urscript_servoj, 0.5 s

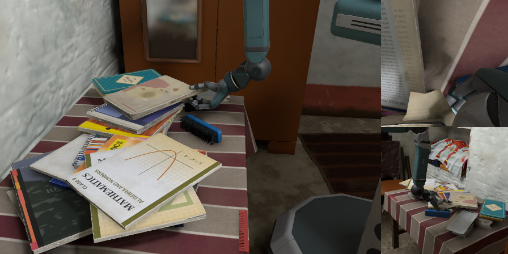R joints -33 78 108 -61 -168, 528 278 664, 90 44 2, -6 16 -99, 10, tips 14 35 124, 24 58 125, 5 63 125. Torso joints 618. Camera -323 965 1122, 69 -55 -47, -62 -78 0
servoj([-0.5761, 1.3691, 1.8875, -1.0664, -2.9349])
rq_move(227)
set_thumb([0.014, 0.035, 0.124])
set_index([0.024, 0.058, 0.125])
set_middle([0.005, 0.063, 0.125])
set_torso([0.618])

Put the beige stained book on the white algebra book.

servoj([-0.5857, 1.3441, 1.9679, -1.3208, -2.7563])
rq_move(255)
set_thumb([0.022, 0.066, 0.109])
set_index([0.019, 0.037, 0.116])
set_middle([0.005, 0.051, 0.120])
